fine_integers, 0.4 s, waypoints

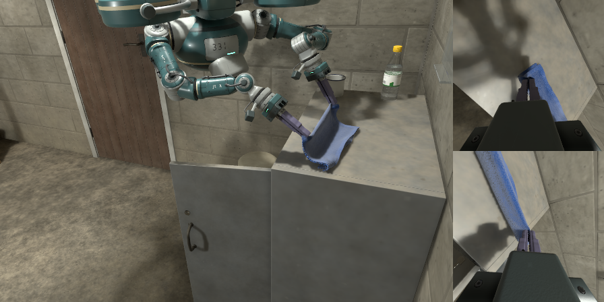R 508 101 995, 64 52 -57, 66 1 75, 3. L 341 321 996, 34 37 -86, 89 17 42, 4. Camera 1237 -397 1435, -82 29 -49, 36 93 -7
50839,10053,99490,15828,20668,13269,314,34116,32084,99628,18270,23715,8054,353

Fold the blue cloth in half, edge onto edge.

47238,6591,93726,15916,21944,11412,0,29953,28122,93800,20068,23309,6049,533
